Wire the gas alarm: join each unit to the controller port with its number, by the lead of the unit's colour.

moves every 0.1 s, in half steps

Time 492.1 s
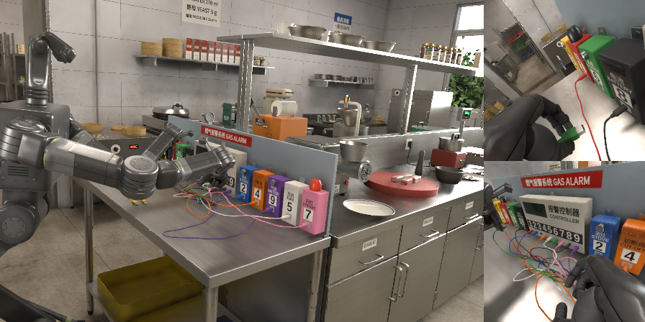C513 R469598593442574534551500586013t517527606i517567608m506543574r490540566l478539559e433568499 L414605699502598520556516419011t514466624i523440625m506440624r490457555l478458550e390600609

L467524556501494498500e462538572
L464526560501494498500e456538580
L464526560501494498500e456532577
L462524559501494498500e462522562
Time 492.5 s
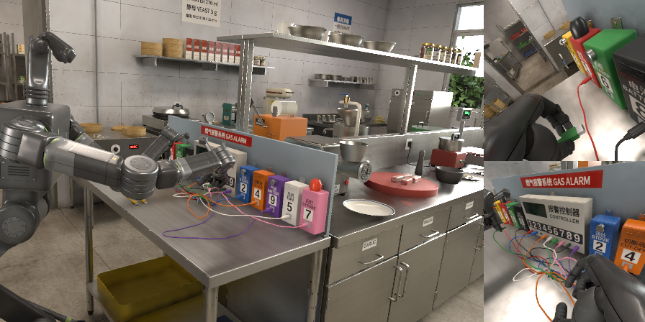C513 R469598593442574534551500586013t517527606i517567608m506543574r490540566l478539559e433568499 L409610709502598521559516421011t514466624i523440625m506440624r490457555l478458550e382607623

L465524556
L468520548500496500500
L475516539501496498500
L484508521
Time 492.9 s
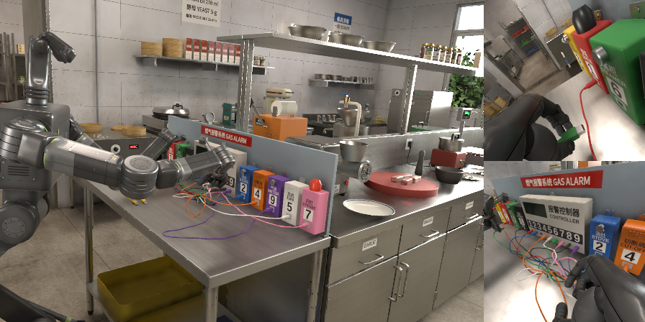C513 R469598593442574534551500586013t517527606i517567608m506543574r490540566l478539559e432568499 L403615719502598521562515423011t514466624i523440625m506440624r490457555l478458550e378608630

hold
Lt504473489i499512496
hold
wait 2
L505502509
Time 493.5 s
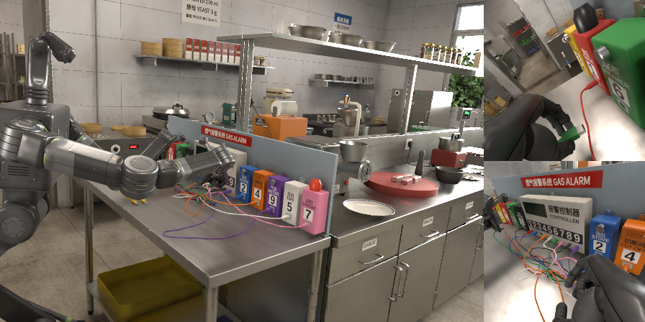C513 R469598593442574534551500586013t517527606i517567608m506543574r490540566l478539559e432568499 L402615720503598522562516423011t515466624i524440625m506440624r490457555l478458550e378609631

L514506521
L523512535
L530514540
L528512536
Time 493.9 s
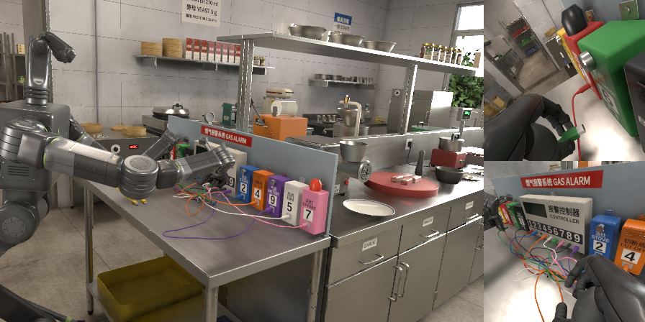C513 R469598593442574534551500586013t517527606i517567608m506543574r490540566l478539559e432568499 L406617726502598522562516423011t515466624i524440625m506440624r490457555l478458550e379605635

L522506524500502500500
L513500513
hold
hold
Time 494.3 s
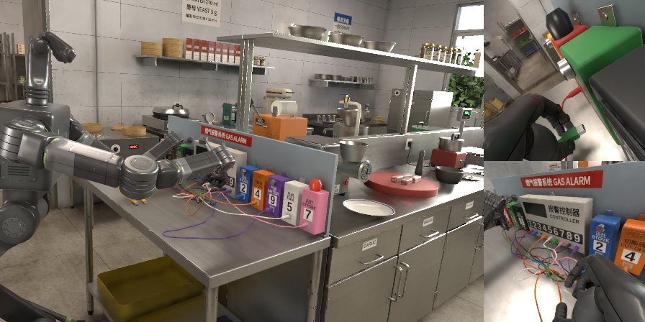C513 R469598593442574534551500586013t517527606i517567608m506543574r490540566l478539559e432568499 L410618729502598521561516423011t515466624i524440625m506440624r490457555l478458550e380603638

hold
hold
hold
L511496509501500498500
L524496518
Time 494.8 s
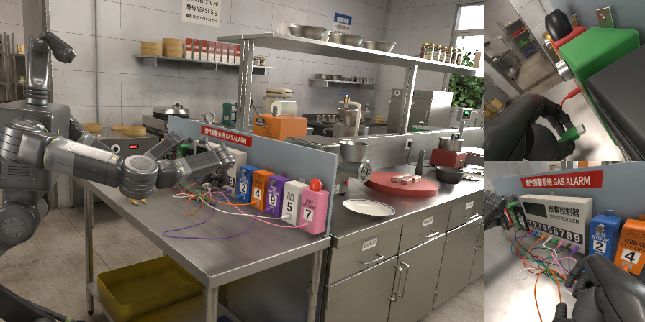C513 R469598593442574534551500586013t517527606i517567608m506543574r490540566l478539559e432568499 L411618730503598522561516423011t515466624i524440625m506440624r490457555l478458550e381602638

L527496524
L524496518501500498500
L516496512
L510494507
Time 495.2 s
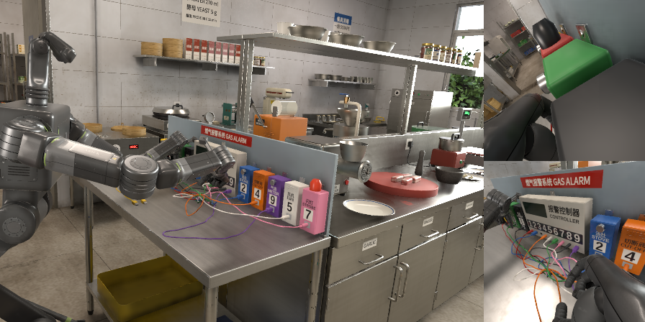C513 R469598593442574534551500586013t517527606i517567608m506543574r490540566l478539559e432568499 L415618733503597522562516423011t515466624i524440625m506440624r490457555l478458550e383598642

L506496505
L506496505
hold
hold
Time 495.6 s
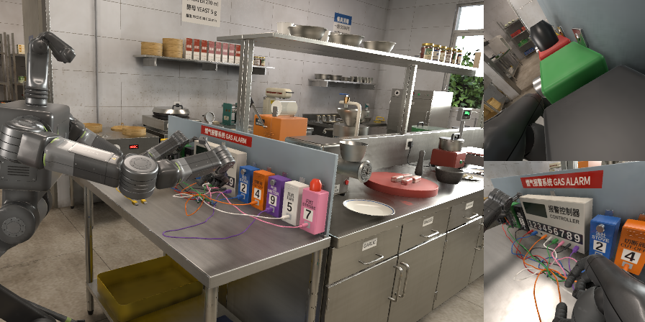C513 R469598593442574534551500586013t517527606i517567608m506543574r490540566l478539559e432568499 L416618735503597522562516423011t514466624i524441625m506440624r490457555l478458550e383597643

L503498500
hold
hold
L503496500501502498500t507460479i496519492m499518491r500500501l501501501
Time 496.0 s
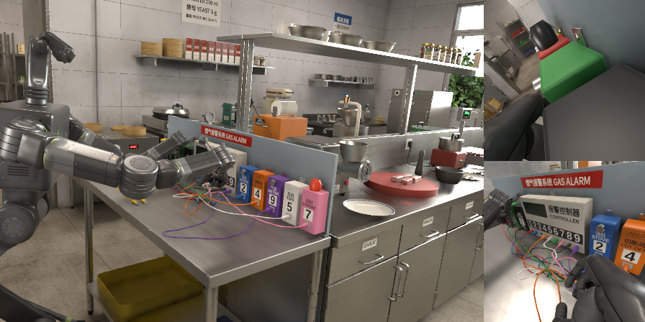C513 R469598593442574534551500586013t517527606i517567608m506543574r490540566l478539559e432568499 L416618735503597522562516423011t514466624i524441625m506440624r490457555l478458550e383596643

Lt510451467i495525487m499523486
L502498501t510450466m499524486
L503498502501500498500t511449466i495527487m499525486
L508498503501498498500
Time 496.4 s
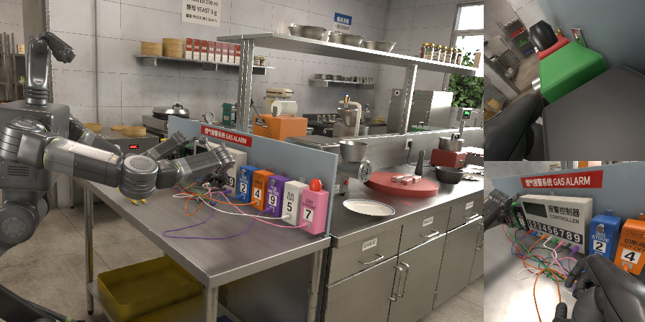C513 R469598593442574534551500586013t517527606i517567608m506543574r490540566l478539559e432568499 L416618735504597523561516423009t513465624i523441625m505441624r490457556l478459551e383597643

L512498504501496498500t511449465m500524486
L516498505501494498500
L518498506501494498500
L521498506501494498500
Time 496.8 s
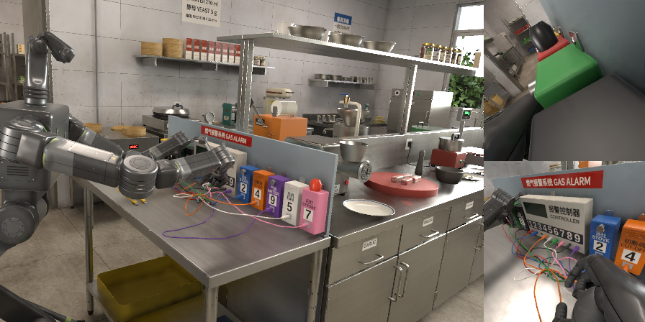C513 R469597593442574534551500586013t517527606i517567608m506543574r490540566l478539559e433568499 L417618736503597523565516426009t511465624i524442625m505441624r490457556l478459551e384594645

L525498507501494498500
L527500508501494498500
L530500508501496498500
L525500507
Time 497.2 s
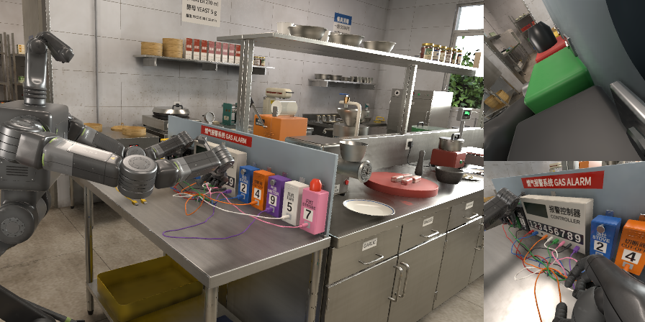C513 R469597593442574534551500586013t517527606i517567608m506543574r490540566l478539559e433568499 L419618737501597523569516430008t506463622i524441625m505438625r490457556l478459551e385590648

Lt517451466r500499499
L510498500500512497500
L498498499500520497500
L497498498500518500500
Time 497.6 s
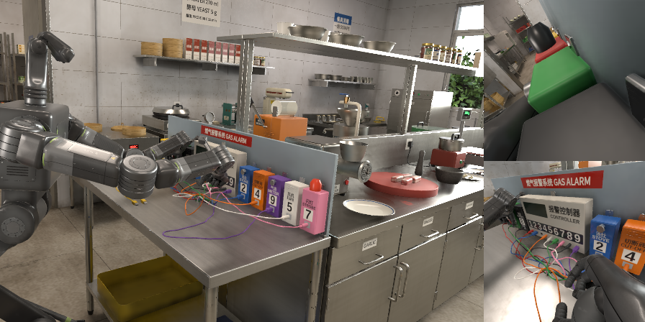C513 R469598593442574534551500586013t517527606i517567608m506543574r490540566l478539559e432568499 L418618736504597523565515426008t507463623i524441625m505438625r490457556l478459551e385592646

hold
L504498498500506500500
hold
hold
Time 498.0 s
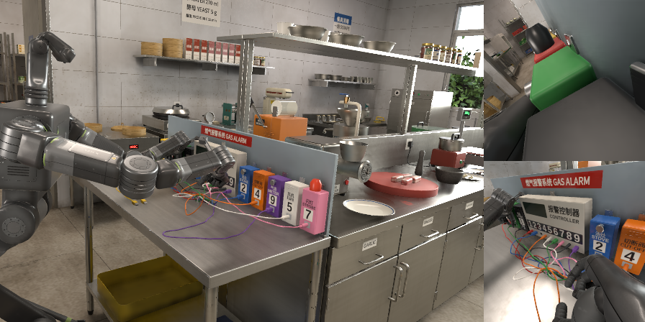C513 R469598593442574534551500586013t517527606i517567608m506543574r490540566l478539559e433568499 L418618736504597523563515424009t508463623i525441626m505439625r490457556l478459551e384594645

L506498499
L504498498t507472488i497514495m500514494
L501496498t499500500i500501500m500501500
L498498499t500501500i500499500m500499500
Lt500501500i500499500m500499500
L497498498498502499500t501500499i500498499m500498499
